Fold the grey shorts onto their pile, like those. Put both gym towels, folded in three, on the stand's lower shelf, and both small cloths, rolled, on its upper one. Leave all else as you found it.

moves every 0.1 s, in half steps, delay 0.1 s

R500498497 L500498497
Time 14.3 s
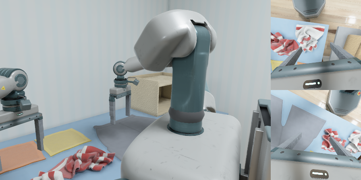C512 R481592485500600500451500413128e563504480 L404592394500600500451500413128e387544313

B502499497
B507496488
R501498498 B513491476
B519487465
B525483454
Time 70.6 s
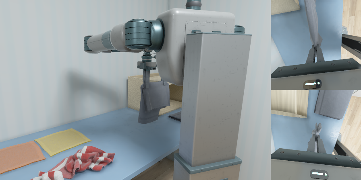C512 R551566595500600500571500429008e636495593 L517565562499600500570500429007e436495537

hold
hold
hold
hold
hold
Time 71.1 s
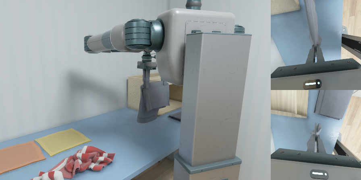C512 R551566595500600500571500429008e636495593 L517565562499600500570500429007e436495537

hold
hold
hold
hold
hold
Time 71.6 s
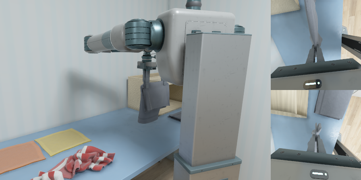C512 R551566595500600500571500429008e636495593 L517565562499600500570500429007e436495537

hold
hold
hold
hold
hold
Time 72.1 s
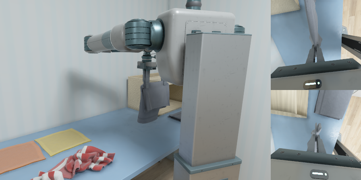C512 R551566595500600500571500429008e636495593 L517565562499600500570500429007e436495537

hold
hold
hold
hold
hold
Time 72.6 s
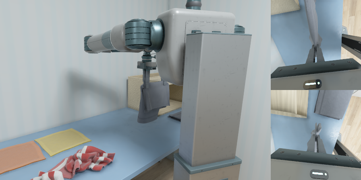C512 R551566595500600500571500429008e636495593 L517565562499600500570500429007e436495537

hold
hold
hold
hold
hold
hold
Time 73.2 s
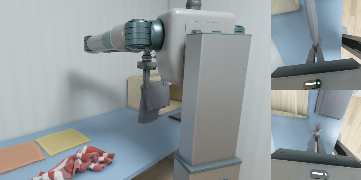C512 R551566595500600500571500429008e636495593 L517565562499600500570500429007e436495537

hold
hold
hold
hold
hold
hold
